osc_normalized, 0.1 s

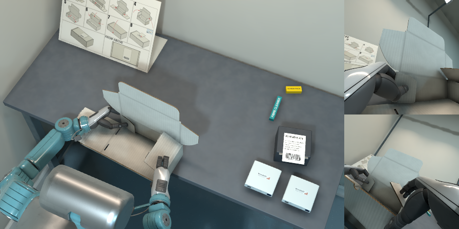R 458 22 888, 54 41 -74, 76 14 63, 80, tips 15 -8 124, 21 88 125, 4 85 125. L 578 239 840, 26 -90 -35, -85 -4 -53, 0, tips 21 -46 121, 15 -61 125, 4 -56 124. Base. Camera -143 -414 2454, 44 28 -85, 51 -86 -1

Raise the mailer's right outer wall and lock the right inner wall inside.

[0.008, 0.000, 0.003, -0.004, -0.013, 0.014, 0.09, 0.003, 0.083, 0.001, 0.000, -0.051, -0.005, 0.000, -0.025, -0.006, 0.000, 0.000, 0.000, 0.000, 0.000, 0.000, 1.00, 0.006, -0.002, -0.006, -0.001, -0.010, 0.007, -0.002, 0.011, -0.007, 0.000, 0.000, 0.000]
